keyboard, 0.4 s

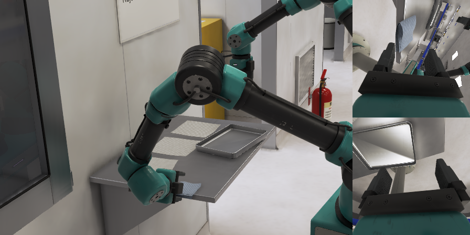R 221 573 2029, 0 100 0, 57 0 82, 94. L -39 727 1489, 39 41 82, 19 -91 37, 64. Camera 773, -2 32 95, 100 5 0

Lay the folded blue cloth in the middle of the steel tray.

L> d4 f34 w9 i12 l6
